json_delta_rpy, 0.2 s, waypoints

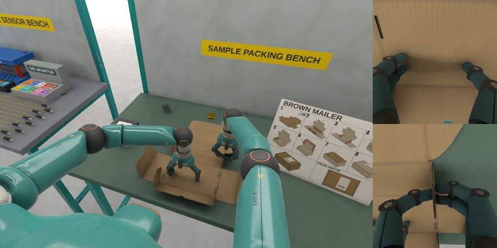R 625 -126 40, -1 3 -100, 4 -100 -3, 0, tips 0 -9 129, 12 6 130, -12 6 130. L 493 19 18, 1 1 -100, 0 -100 -1, 99, tips 0 58 145, 12 -57 147, -12 -58 147. Base. Camera 14 -173 752, 71 26 -65, 34 -94 -1

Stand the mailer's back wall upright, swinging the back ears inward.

{"right": {"position": {"x": 1.3, "y": 0.2, "z": -0.5}, "thumb": {"thumb_x": 0.0, "thumb_y": 15.8, "thumb_z": -11.4}, "index": {"index_x": 0.0, "index_y": -13.9, "index_z": -8.5}, "middle": {"middle_x": 0.0, "middle_y": -13.9, "middle_z": -8.5}}, "left": {"position": {"x": -3.6, "y": 4.0, "z": -16.0}, "rotation": {"roll": 0.1, "pitch": 0.5, "yaw": -0.5}, "grip": 0.67, "thumb": {"thumb_x": 0.0, "thumb_y": -7.3, "thumb_z": 1.0}, "index": {"index_x": 0.0, "index_y": 1.7, "index_z": -0.3}, "middle": {"middle_x": 0.0, "middle_y": 9.0, "middle_z": 1.0}}}
